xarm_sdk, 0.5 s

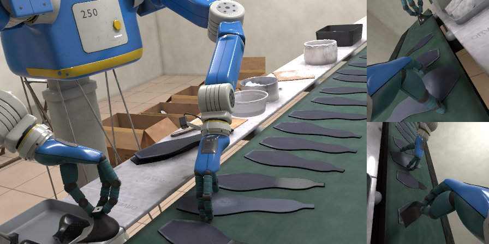R 567 -395 120, 35 -8 -93, 58 80 15, 5, tips 16 35 124, 21 49 122, 4 62 125. L 576 -126 8, 1 -1 -100, -48 88 -1, 96, tips 15 11 123, 21 -101 126, 4 -105 125. Base. Camera 1179 -757 479, -68 66 -31, 72 68 -13
right.set_servo_cartesian([567.1, -394.5, 120.2, 171.0, 19.2, 141.2])
right.set_gripper_position(46)
right.move_thumb(15.7, 35.5, 123.9)
right.move_index(20.8, 49.2, 121.9)
right.move_middle(3.8, 62.1, 125.0)
left.set_servo_cartesian([576.3, -125.5, 8.5, -179.5, 0.2, -151.1])
left.set_gripper_position(850)
left.move_thumb(15.0, 11.5, 123.1)
left.move_index(21.3, -100.9, 125.8)
left.move_middle(4.0, -105.4, 125.0)
base.move(0.0, 0.0, 0.0)

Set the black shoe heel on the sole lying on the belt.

right.set_servo_cartesian([567.2, -394.5, 120.3, 171.0, 19.2, 141.2])
right.set_gripper_position(0)
right.move_thumb(14.7, 51.4, 118.0)
right.move_index(20.8, 48.2, 121.9)
right.move_middle(4.7, 46.5, 118.0)
left.set_servo_cartesian([575.2, -123.9, 69.8, -179.5, 0.2, -151.0])
left.move_thumb(15.1, 11.4, 123.2)
left.move_index(21.4, -103.7, 124.9)
left.move_middle(3.9, -105.9, 125.2)
